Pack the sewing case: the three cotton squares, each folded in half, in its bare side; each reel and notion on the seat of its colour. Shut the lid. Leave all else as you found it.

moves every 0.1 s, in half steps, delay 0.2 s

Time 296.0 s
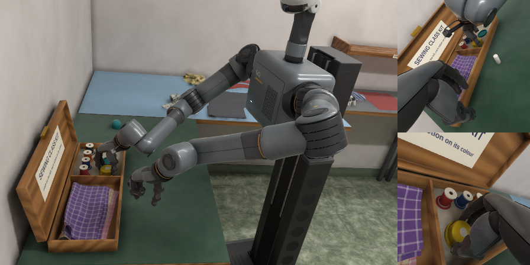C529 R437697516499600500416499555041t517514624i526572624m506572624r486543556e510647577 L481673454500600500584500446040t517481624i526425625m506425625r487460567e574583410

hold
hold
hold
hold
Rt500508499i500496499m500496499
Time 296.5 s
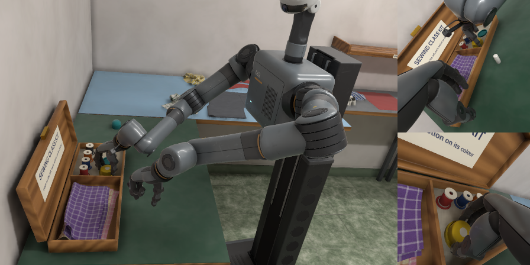C529 R437697516500600500416500555042t517514624i526572624m506572625r486543556e510647577 L481673454500600500584500446040t517481624i526425625m506425625r487460567e574583410

R502500501t500501500i500499500m500499500
Rt500499500i500501500m500501500
Rt500499500i500502500m500502500
Rt500499500i500503500m500503500
Rt500498500i500503500m500503500
Rt500496500i500503500m500505500
Rt500498500
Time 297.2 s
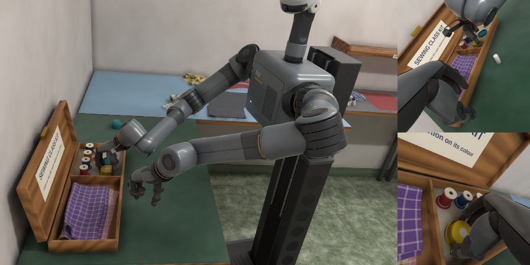C529 R437697516500600500416500555046t517512624i526575625m506574625r486543556e510647578 L481673454500600500584500446040t517481624i526425625m506425625r487460567e574583410

Rt500501500i500503500m500505500r500499503
Rt500503500i500503500m500503500r500498506
Rt500503500m500501500r500497506
Rt500503500r500498506
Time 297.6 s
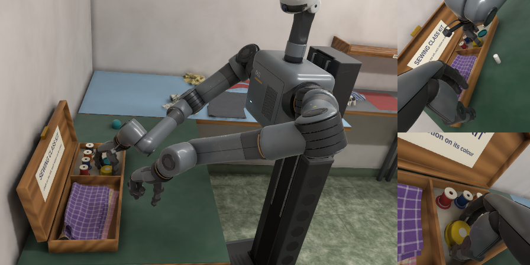C529 R437697516500600500416500555052t517510624i526578625m506580625r487542558e510647578 L481673454500600500584500446040t517481624i526425625m506425625r487460567e574583410

Rr500499505
hold
R500496500
R500488500
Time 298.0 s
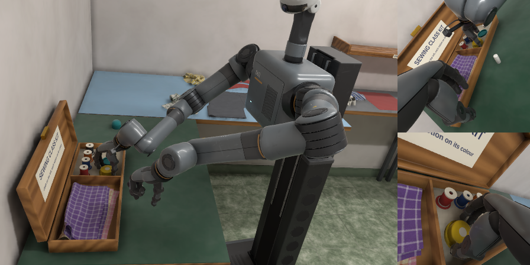C529 R437697516500600500416500555050t517513624i527580625m506580625r487540565e510647578 L481673454500600500584500446040t517481624i526425625m506425625r487460567e574583410

R500478500
R501468498
R500470500
hold
